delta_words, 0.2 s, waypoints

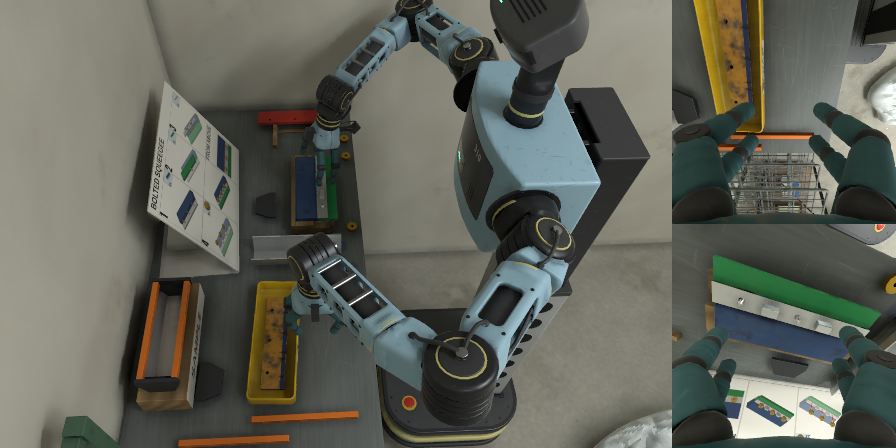R -39 1014 967, -20 98 -7, 37 1 -93, 104, tips 19 -60 131, 19 60 131, -19 60 131, -19 -60 131. L -31 950 486, 0 100 0, 100 0 5, 54, tips 19 35 131, 19 -35 131, -19 -35 130, -19 34 131. Base. Camera 1125, 1 80 61, 100 -1 0

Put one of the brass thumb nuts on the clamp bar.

R right 17 down 1 away 32 tipnear 1 ccw 33 open 1i500500500m500500500r500501500 L away 1t500500500i500501501m500500500r500500500 B500500500
